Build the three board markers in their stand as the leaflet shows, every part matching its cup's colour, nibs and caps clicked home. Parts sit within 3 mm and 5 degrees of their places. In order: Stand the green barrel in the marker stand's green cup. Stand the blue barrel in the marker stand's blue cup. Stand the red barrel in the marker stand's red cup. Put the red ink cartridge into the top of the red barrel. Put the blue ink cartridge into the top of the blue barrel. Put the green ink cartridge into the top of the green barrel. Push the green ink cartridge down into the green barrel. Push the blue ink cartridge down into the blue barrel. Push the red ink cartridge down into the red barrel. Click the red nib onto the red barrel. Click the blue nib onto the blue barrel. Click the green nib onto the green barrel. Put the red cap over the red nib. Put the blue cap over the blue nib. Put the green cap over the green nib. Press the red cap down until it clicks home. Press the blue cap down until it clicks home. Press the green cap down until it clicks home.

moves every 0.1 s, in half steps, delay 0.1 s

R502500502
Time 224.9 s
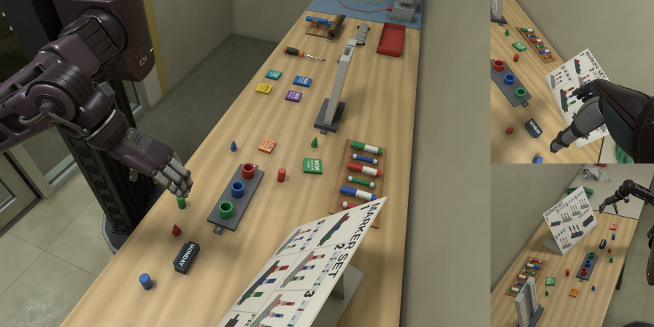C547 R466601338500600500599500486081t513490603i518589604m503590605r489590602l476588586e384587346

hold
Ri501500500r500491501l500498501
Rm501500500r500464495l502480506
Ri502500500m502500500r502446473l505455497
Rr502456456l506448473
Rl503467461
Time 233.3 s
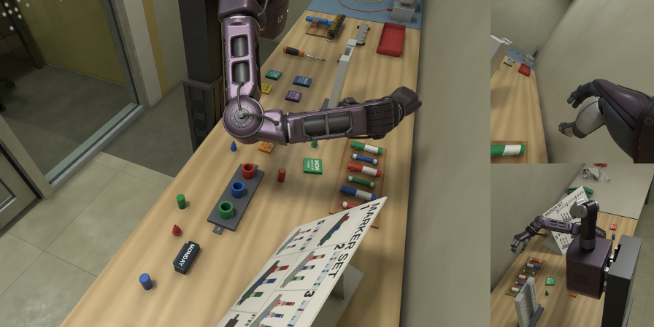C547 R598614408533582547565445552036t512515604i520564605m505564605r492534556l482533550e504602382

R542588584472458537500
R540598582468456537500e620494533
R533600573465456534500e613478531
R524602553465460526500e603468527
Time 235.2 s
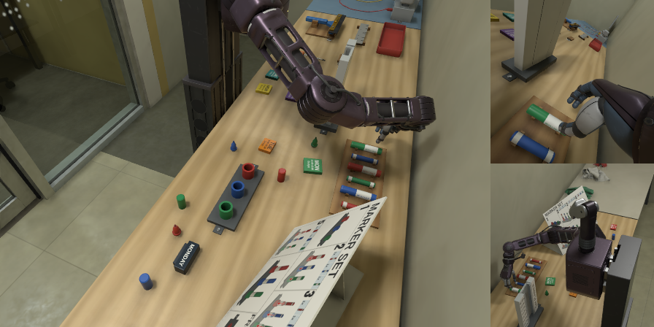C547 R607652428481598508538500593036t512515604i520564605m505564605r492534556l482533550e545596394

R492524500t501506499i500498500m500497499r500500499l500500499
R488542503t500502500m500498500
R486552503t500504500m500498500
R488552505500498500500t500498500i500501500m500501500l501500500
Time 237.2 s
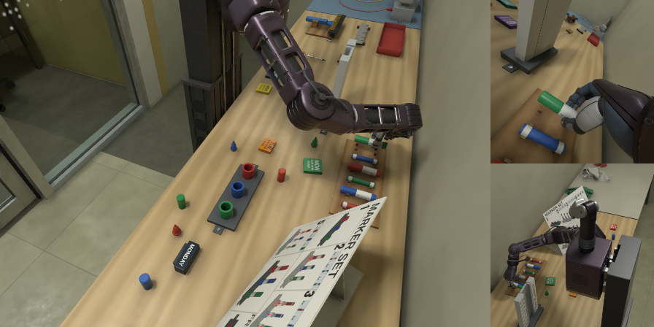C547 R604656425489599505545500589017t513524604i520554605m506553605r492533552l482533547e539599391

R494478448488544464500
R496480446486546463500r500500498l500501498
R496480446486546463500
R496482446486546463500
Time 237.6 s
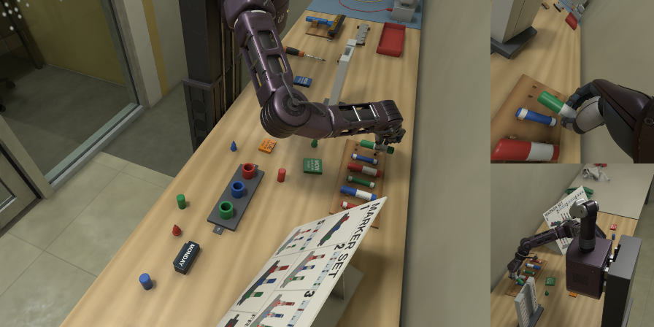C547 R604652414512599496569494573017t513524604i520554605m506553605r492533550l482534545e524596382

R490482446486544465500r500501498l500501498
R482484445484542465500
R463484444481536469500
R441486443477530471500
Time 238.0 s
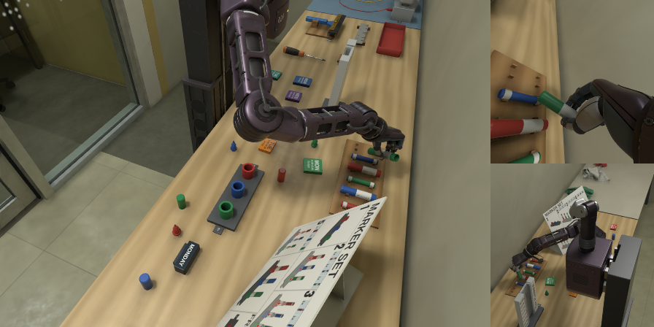C547 R602648403532593481584482552017t513524604i520554605m506553605r492534548l482535543e509597379

R423486439475524475500t500511497r499501499
R413488440473522477500
R411488438471522479500
R411490440471522479500
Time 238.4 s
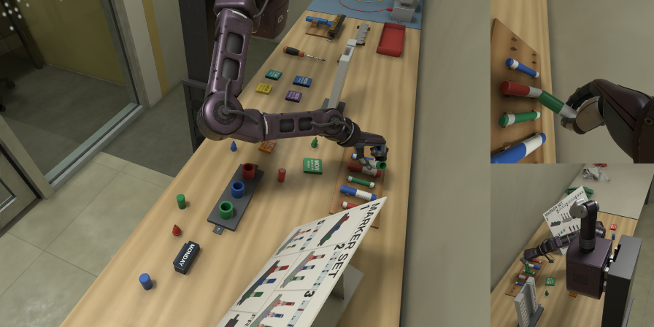C547 R588645390542582461588475541017t513524604i520554605m506553605r491535547l482535543e489599381

R411490438471522479500
R411492438471522479500
R411492438471522481500
R411492436471522481500
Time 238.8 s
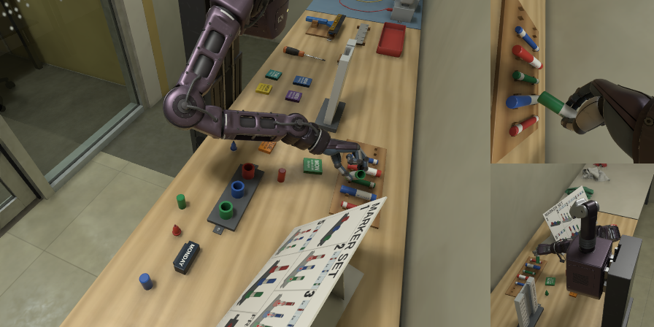C547 R571642378546567441589469534017t513524604i520554605m506553605r491535547l482535543e469601390

R405494440471520483500
R398496448469516485500
R384500465470508493500
R373504484468500501500
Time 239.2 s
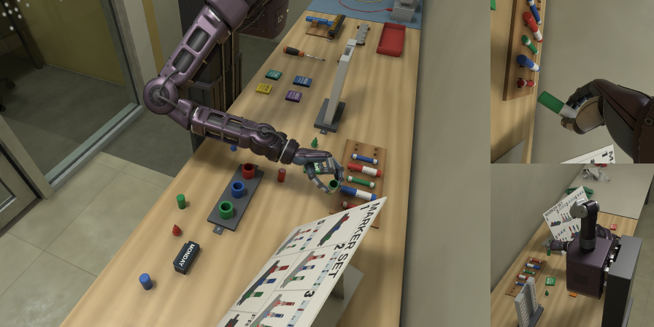C547 R553640367546549426588465531017t512524604i520554605m506553605r491535547l482535543e454607411

R362504496468492509500
R358506504468488511500
R354506506469486513500
R356506506471486513500
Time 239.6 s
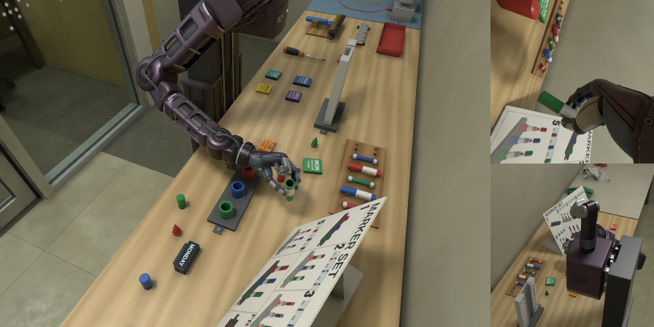C547 R526640366548536420587477543017t513524604i520554605m506553605r491535547l482535543e444607435

R358504506471486513500
R364504506470488511500
R386504505474490509500
R418502504482492505500
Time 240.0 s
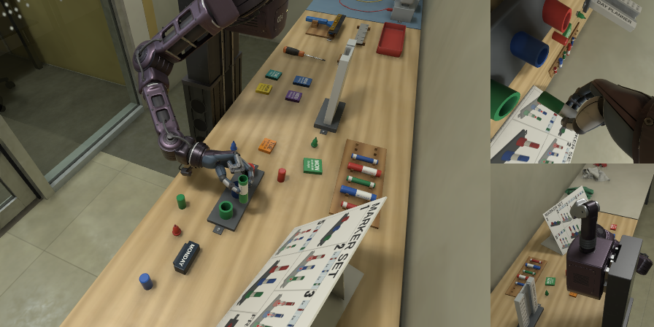C547 R499640367553524419584494554017t513524604i520554605m506553605r491535547l482535543e440603447

R454502502490496502500
hold
R498500500498500502500
hold
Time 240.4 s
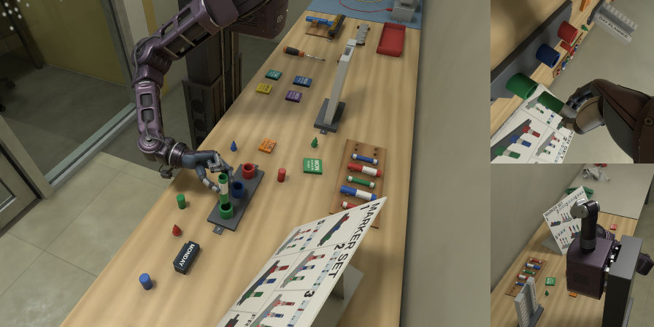C547 R490640367555520419583499556017t513524604i520554605m506553605r491535547l482535543e439602448

hold
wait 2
R506500500
R506502498
hold
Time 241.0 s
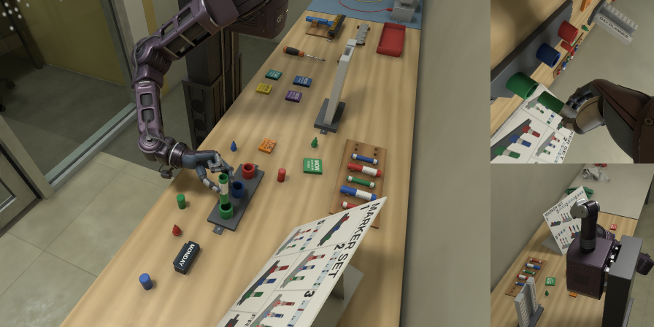C547 R490640367555520419583500556017t513524604i520554605m506553605r491535547l482535543e439602448

R504500500t502511497m499493497r500501500
hold
hold
R504504502
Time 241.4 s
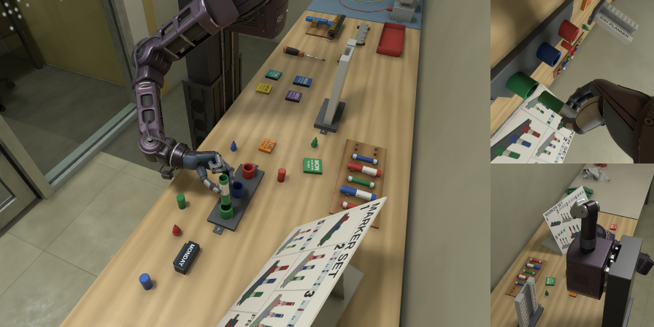C547 R490640366555520419583500556017t513524604i520554605m505553605r491536547l482535543e439602448

R504510502498500500500
R506518500
R506524500498500500500
R506532500
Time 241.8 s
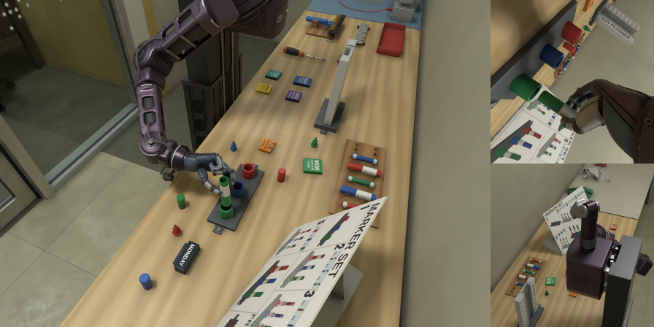C547 R491643367555520419583500556017t514524604i520554605m505553605r491536547l482535543e440603448

R504536500t500512497m500494498
R502540502
R502542502t501509498i500496499m500496499
R502532500t502503500i500499500m500499500
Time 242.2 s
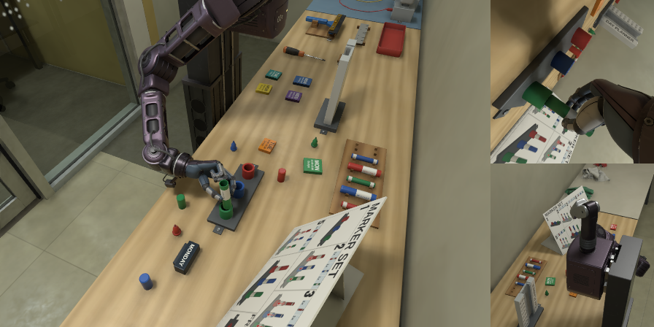C547 R491649367555519419582500557017t510523604i520553605m505552605r491536547l482535543e442607446

R502520500t502499500i500501500m500501500
R502510500t502497500i500503500m500504500
Rt501496500i500505500m500506500
Rt501492500i500509500m500510500r500500501l500500502
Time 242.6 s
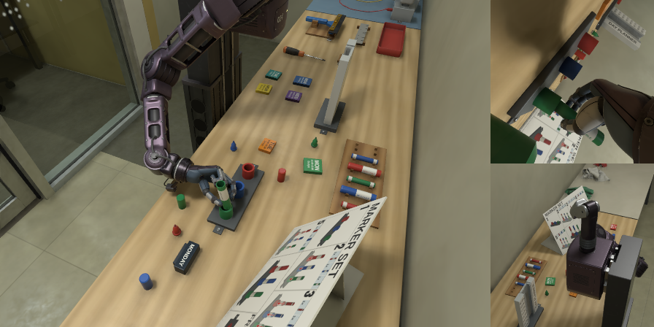C547 R491653366555519419583500557022t512520605i520556605m505555605r491536547l482535543e444609445

Rt501495500i500507500r500498505l500499503
Rr500499504l501498505
Rl500499503
Rr500500502l500500503
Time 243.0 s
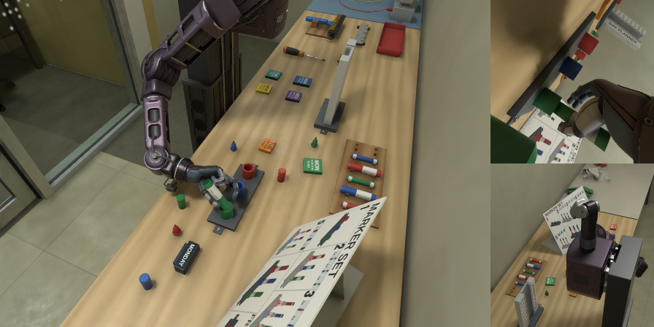C547 R491653366555519419583500557036t513515605i520563605m505563605r491534551l482533547e444609445

Rl500500501
Rr500500502l500500501
Rr500500502l500500501
hold
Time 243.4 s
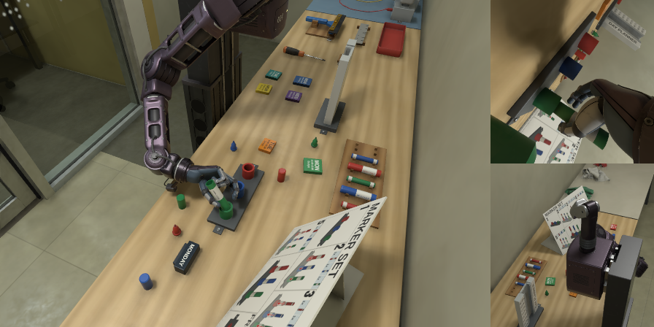C547 R491653366555519419583500556036t513515605i520563605m505564605r491534553l482533548e444609445

hold
Rr500500501l501500501
hold
R500498502r500499501
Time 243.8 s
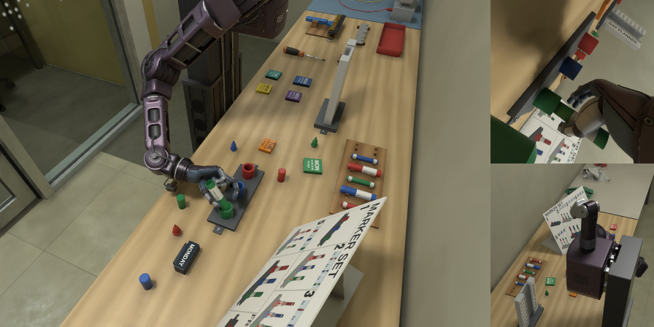C547 R491653366555519419583500556036t513515605i520563605m505564605r491534555l482533549e444609445

R496496502l500499500
R492494504500502498500
R488490505502502492500
R486484507505504488500
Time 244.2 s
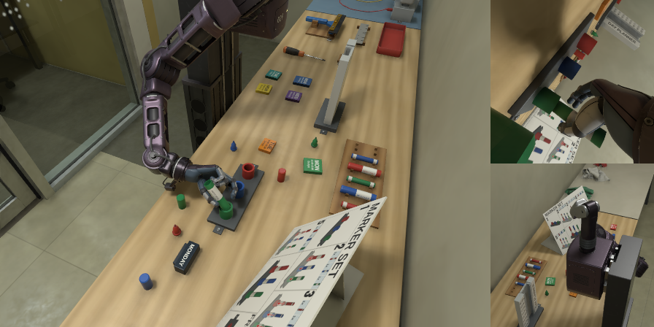C547 R490652367555519419583500556036t513515605i520563605m505564605r492533556l482533550e444608446

R484480507507504482500
R484478509509506478500
R486480509509506478500
R486480509507506478500
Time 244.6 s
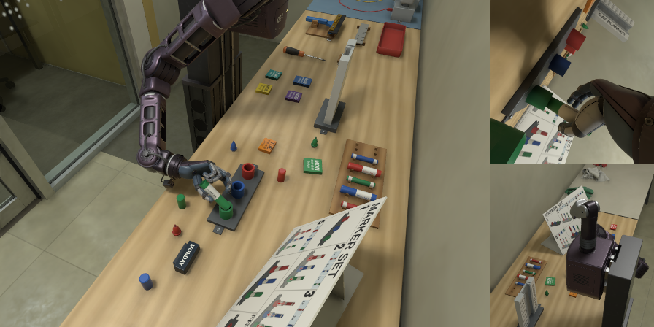C547 R486649368555516418584486553036t513515605i520563605m505564605r492533556l482532550e444608447

R486480509507506478500
R488482507507506480500
R494486506505504486500
R498492504504502492500
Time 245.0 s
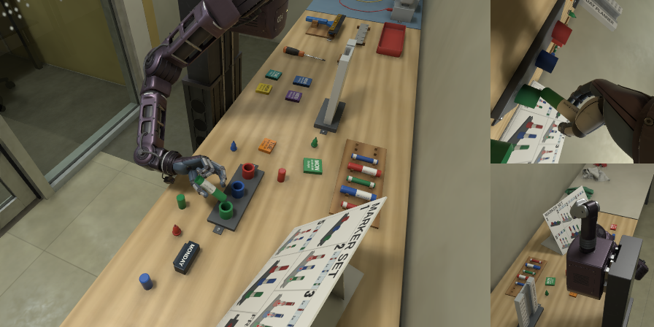C547 R483645369553513416583472549036t513515605i520563605m505564605r492533556l482532550e445609449

R500496502
hold
hold
hold
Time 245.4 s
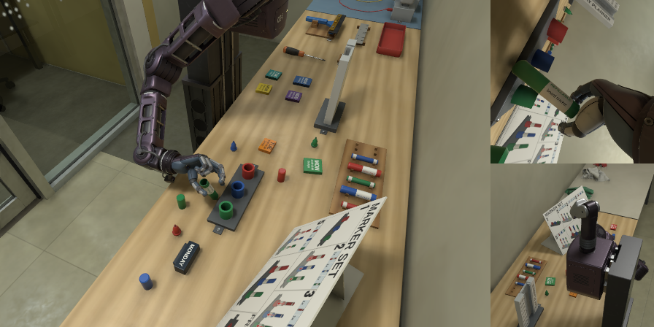C547 R483644369553513416582469548036t513515605i520563605m505564605r492533556l482532550e445609450

hold
hold
hold
hold
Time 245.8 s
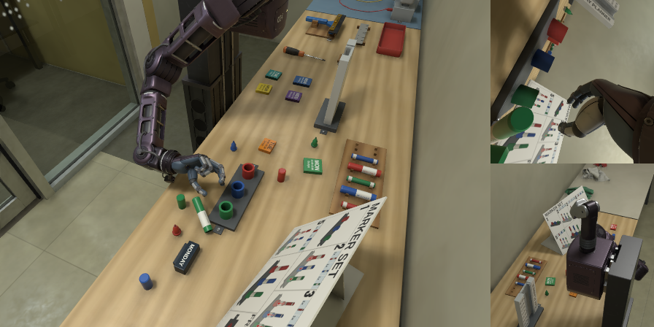C547 R483644369553513416582470548036t513515605i520563605m505564605r492533556l482532550e445609450

hold
hold
hold
hold
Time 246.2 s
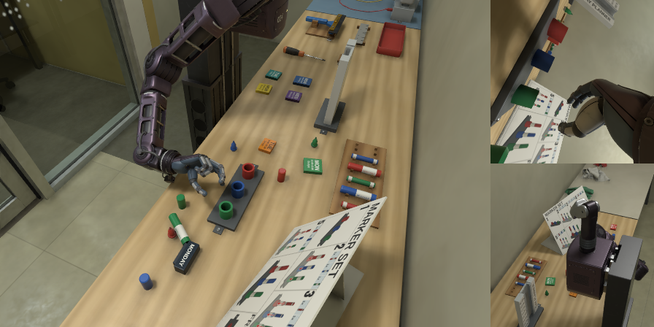C547 R483644369553513416582470548036t513515605i520563605m505564605r492533556l482532550e445609450

hold
hold
hold
hold
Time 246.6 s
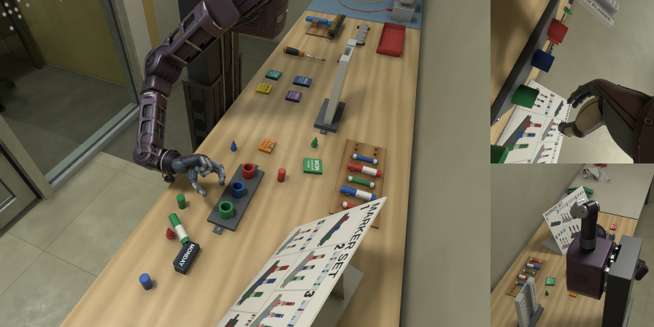C547 R483644369553513416582470548036t513515605i520563605m505564605r492533556l482532550e445609450

hold
hold
R502490502
R502478502
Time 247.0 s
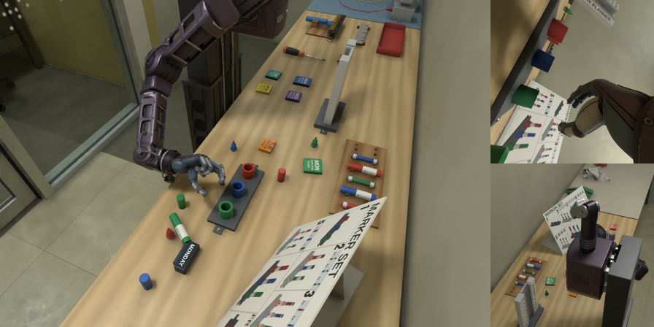C547 R483644369553513416582470548036t513515605i520563605m505564605r492533556l482532550e445609450

R502460502
R502444502
R502430502
R502424502
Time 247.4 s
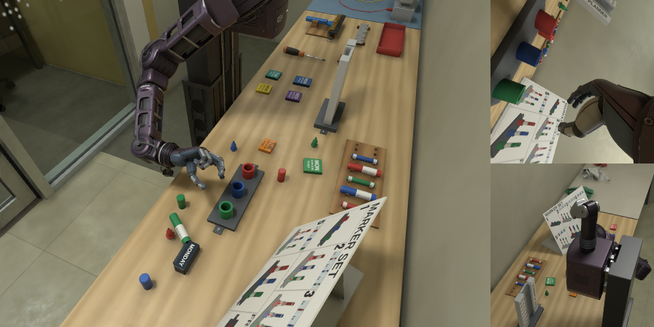C547 R483636369553513416582470548036t513515605i520563605m505564605r492533556l482532550e442606452

R502434502
R504452502
R504474500
hold
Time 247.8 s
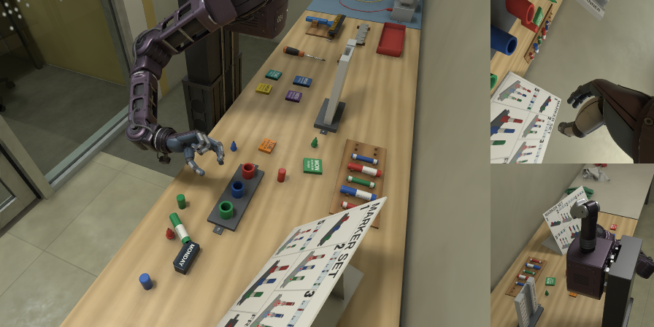C547 R483625370553513416582470548036t513515605i520563605m505564605r492533556l482532550e438600455

hold
R502500502
hold
B497501496
B488503486
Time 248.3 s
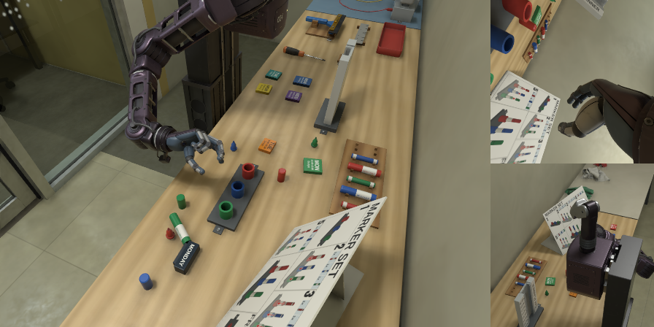C547 R483624370553513416582470548036t513515605i520563605m505564605r492533556l482532550e438599455

B476507470
B464511455
B454515443
B448517436
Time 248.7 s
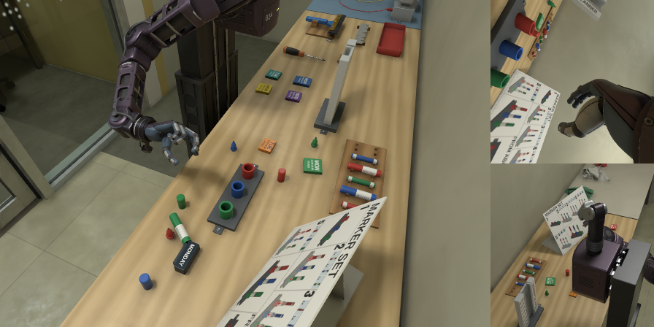C547 R463625379545513412587470539036t513515605i520563605m505564605r492533556l482532550e428599467

B444518430
B444518430
B446517433
B453515441
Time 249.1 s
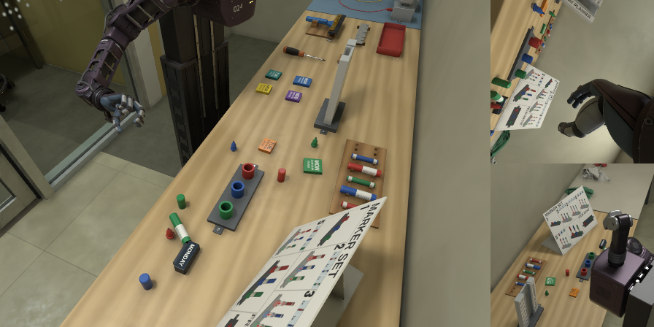C547 R424624406526513404593469522036t513515605i520563605m505564605r492533556l482532550e408599497

B462512452
B474509467
B486505482
hold
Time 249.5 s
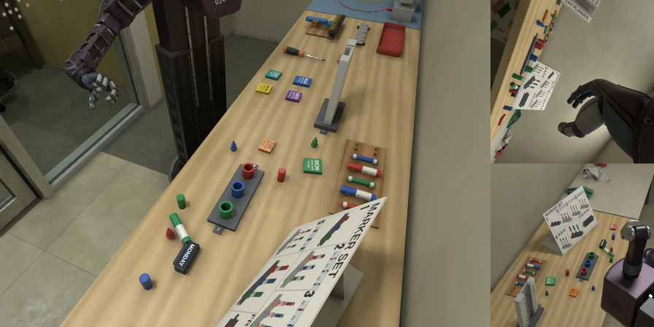C547 R402624427514512402595469510036t513515605i520563605m505564605r492533556l482532550e397599522

hold
hold
hold
hold
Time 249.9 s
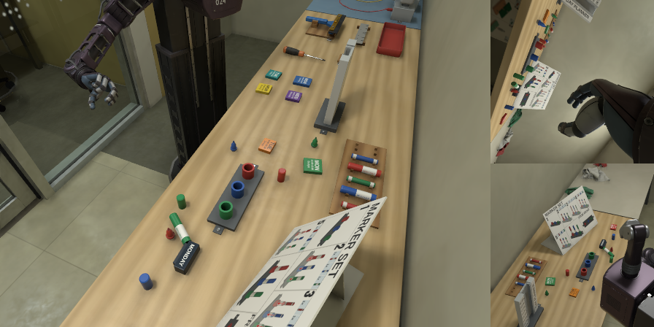C547 R403625426514513402595470510036t513515605i520563605m505564605r492533556l482532550e397599523

hold
hold
R504502498
R510512492506496500500
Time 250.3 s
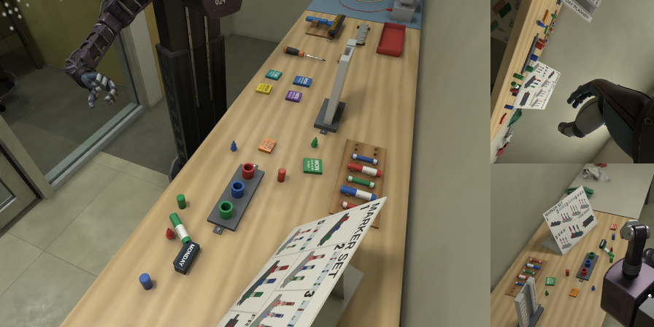C547 R402624427514513402595470509036t513515605i520563605m505564605r492533556l482532550e397599524

R517526481512492499500
R528552463524488497500
R538574448534482497500
R545590436542478494500
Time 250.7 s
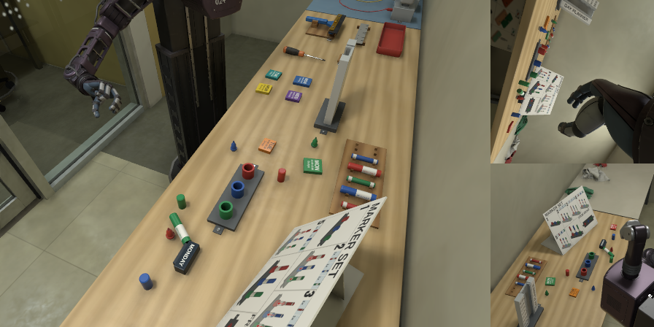C547 R406632422520522405594467512036t513515605i520563605m505564605r492533556l482532550e394600519

R549596432546476496500
R553596430548476496500
R553592436548474500500
R552578444552476504500
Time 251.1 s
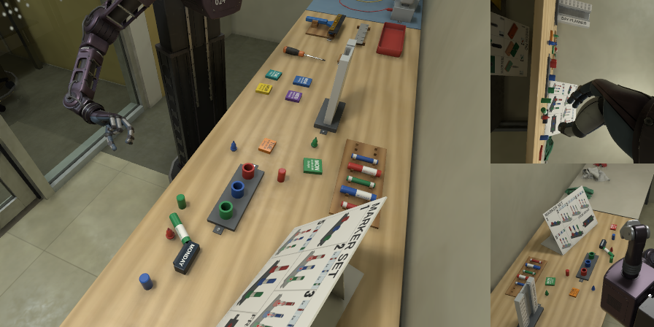C547 R416651410535548419590460516036t513515605i520563605m505564605r492533556l482532550e389603498

R552564454554476510500
R550550464559476515500
R551540470559476519500
R547522476559478523500
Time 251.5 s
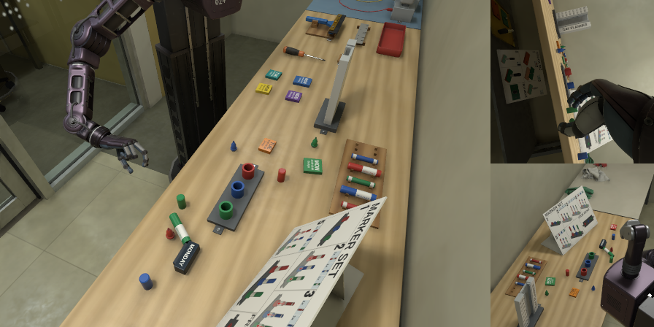C547 R425664402542575449590460516036t513515605i520563605m505564605r492533556l482532550e388601474

R541502484555482528500
R534476497551486532500
R528456507550490536500
R525446513546492538500
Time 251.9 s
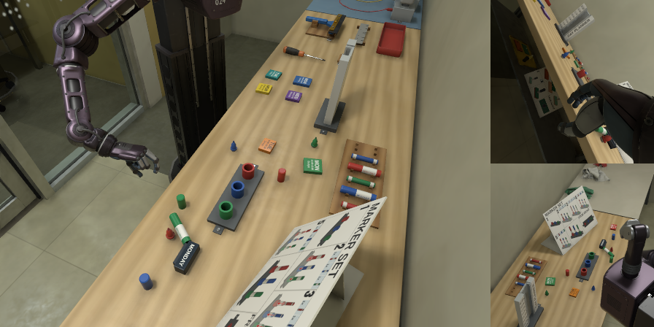C547 R432664400530594483595472513036t513515605i520563605m505564605r492533556l482532550e389591454

R523446515540494536500
R519458511531496527500
R512470509521496519500
R506484506510498510500
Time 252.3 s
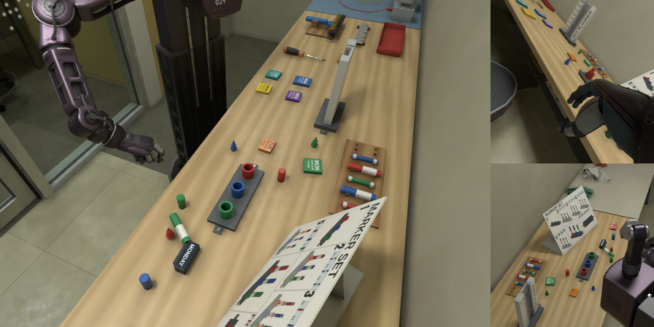C547 R435656403509599508599490512036t513515605i520563605m505564605r492533556l482532550e390571441

hold
hold
hold
hold
hold
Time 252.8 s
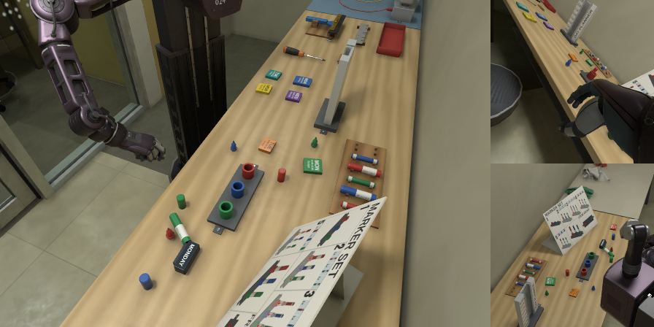C547 R436654404506599511599492513036t513515605i520564605m505564605r492533556l482532550e392568438

B501495505
B504486515
B507475526
R500502494502500500500 B509466536
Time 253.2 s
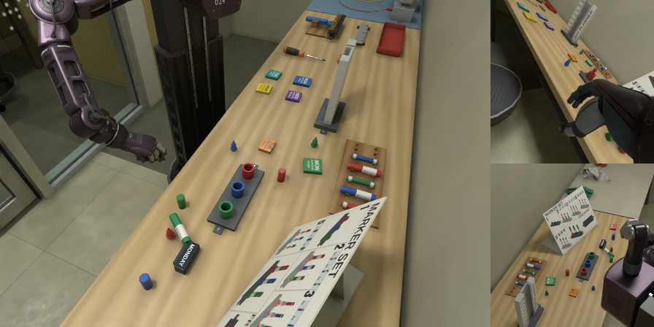C547 R437654400506599510598492515036t513515605i520563605m505564605r492533556l482532550e392568435

B511458544
B514452551
B516447556
B516445558
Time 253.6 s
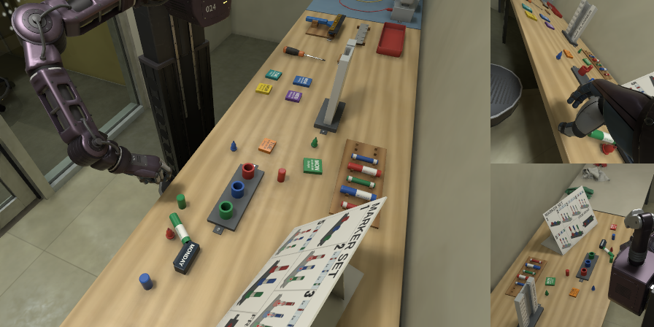C547 R445654381505599512596492528036t513515605i520563605m505564605r492533556l482532550e395568411

B515446557
B515448556
B514451552
B512458545
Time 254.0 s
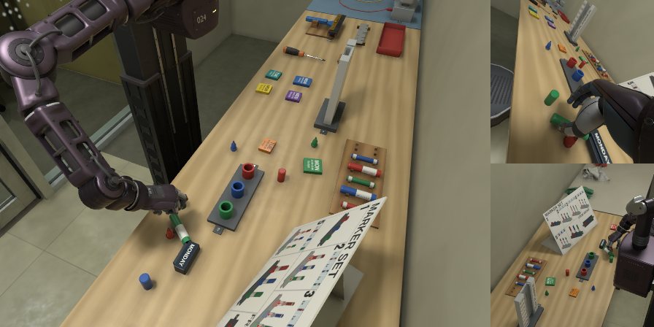C547 R458654358503599513590492544036t513515605i520564605m505564605r492533556l482532550e404568380

B510465537
B507474528
B504483518
hold
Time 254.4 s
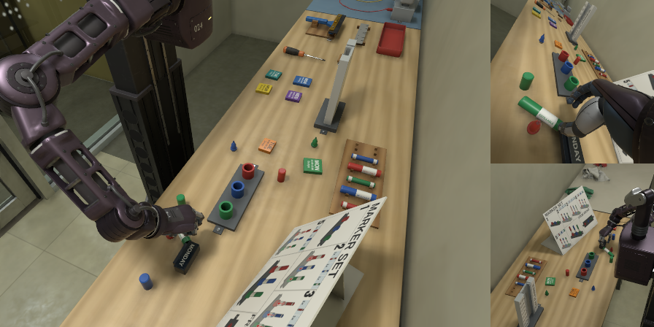C547 R469655345501599513585492553036t513515605i520564605m505564605r492533556l482532550e414568360

hold
R498496506
hold
hold
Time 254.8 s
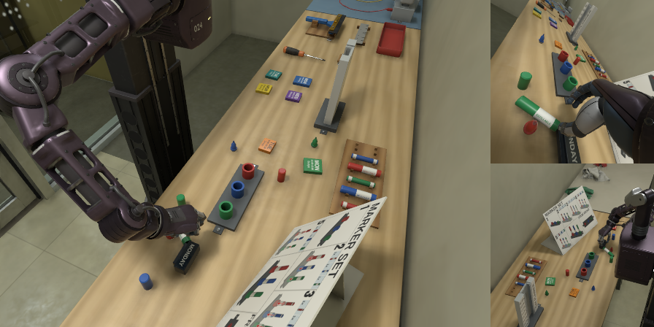C547 R469654346501599512584492553036t513515605i520563605m505564605r492533556l482532550e415568358

hold
hold
hold
R498508504t500502500
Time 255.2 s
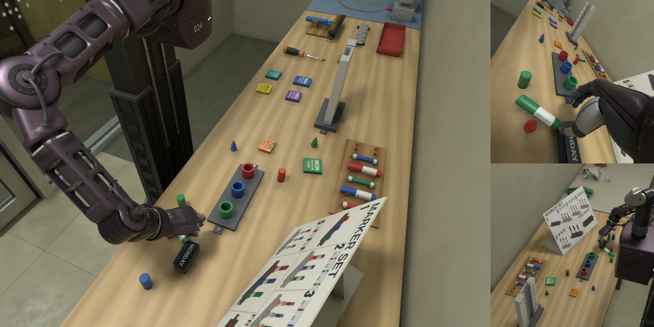C547 R469654345501599513584492553036t513515605i520563605m505564605r492533556l482532550e415568358

R494520504500502500500t500506499i500497499m500497499r500501499
R490536506t500501500i501500500m501500500r500501500
R488546511500504500500t500504499i500498500m500498500
R493548514t500499500i500501500m500501500
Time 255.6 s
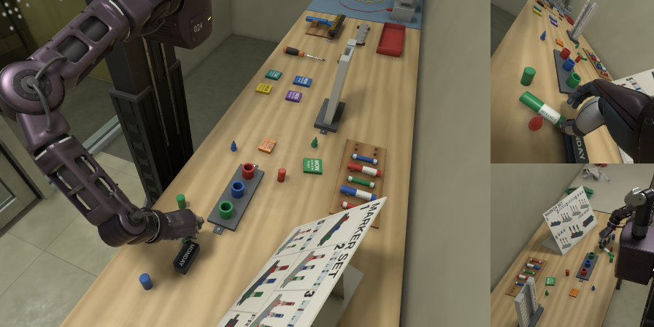C547 R467659346501599513585492552032t513518604i520562605m506562605r492534555l482532550e415571358

R497542512t500504500i499499500m500498500
R500528508i500496500m500496500
R500516504i500496500
Rt500503500i500496500m500496500
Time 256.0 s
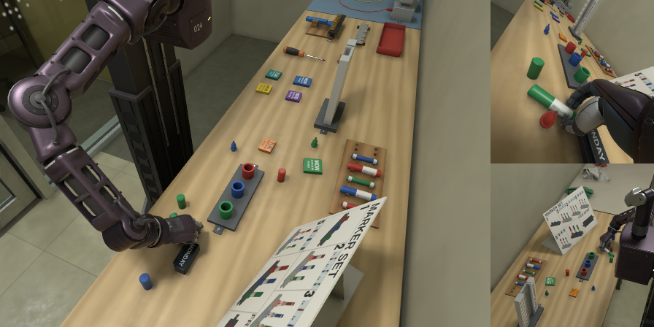C547 R466667347502599513586492551026t513521604i520560605m505560605r492534555l482532550e414579361

R500502502t500503500i500496500m500496500
Ri500496500m500496500
Rt499503500i500496500m500496500
Rt499498500i500496500m500501500
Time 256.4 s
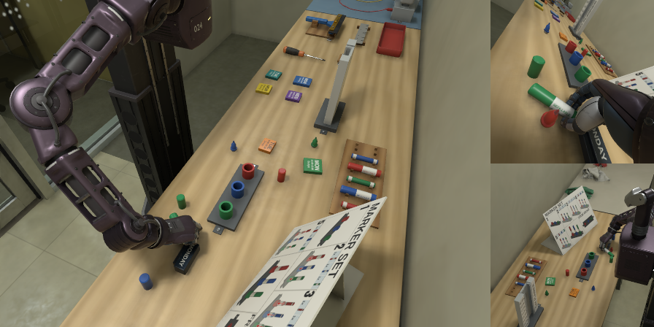C547 R466667347502599513585492551020t513523604i520556605m505556605r492534555l482532550e414580361

R500496502t500501500i499500500m500499500
R500490502t501507498i500499499m500497499r500500499l500501499
R500480502t501512497i500497499m500495498r500500497l501500498
R500468502t501512497i500496499
